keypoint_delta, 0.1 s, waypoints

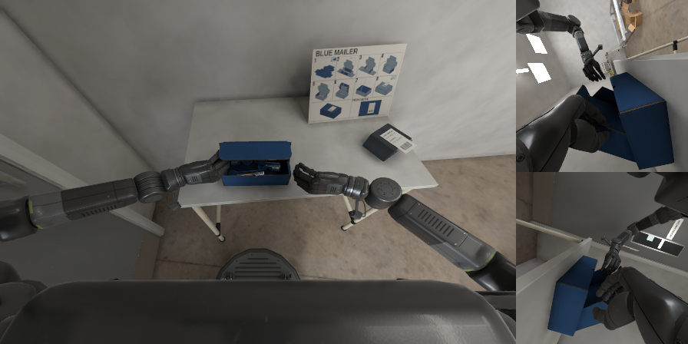R 146 481 308, -45 34 83, -89 -14 -43, 20, tips 15 29 124, 21 63 125, 4 64 125, -13 66 122, -28 66 109. L -121 470 348, 41 27 87, -91 19 37, 1, tips 14 -38 124, 21 -52 125, 5 -55 124, -13 -60 121, -28 -53 109. Base. Head 0 55. Camera 588, 0 84 54, 100 0 0

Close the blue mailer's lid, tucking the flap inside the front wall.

R497458521555549496488529486t500483500i500518500m500518500r500515500l500518500 L501501502502505498494507502t505488496i499508496m499501500r500500500l503502499 B500500500 E499499
